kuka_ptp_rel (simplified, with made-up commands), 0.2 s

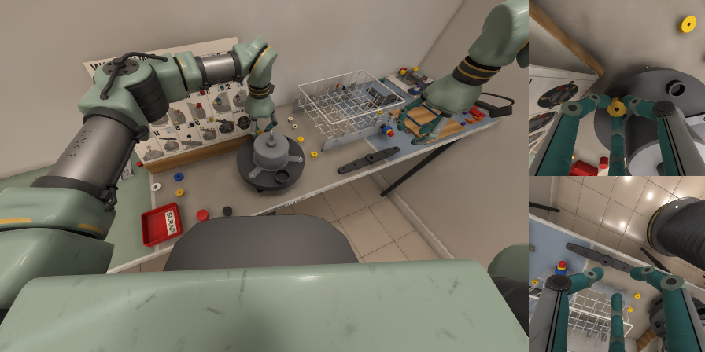R joints 104 70 -92 102 -126 124 66, 440 -431 211, 1 0 -100, -23 97 0, 45, tips 0 -30 147, 26 15 146, -26 15 146. L joints 91 6 -95 69 -120 104 -56, 567 -8 105, 0 1 -100, 7 -100 -1, 21, tips 0 18 146, 16 -10 146, -17 -9 146. Torso joints 396. Base. Camera 96 -5 557, 53 -2 -85, -4 -100 0

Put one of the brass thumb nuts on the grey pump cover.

R: GRIP(44.7)
L: PTP_REL {A1 -0.17, A2 -0.05, A3 -0.05, A4 -0.14, A5 -0.04, A6 -0.17, A7 -0.01}
L: GRIP(6.0)
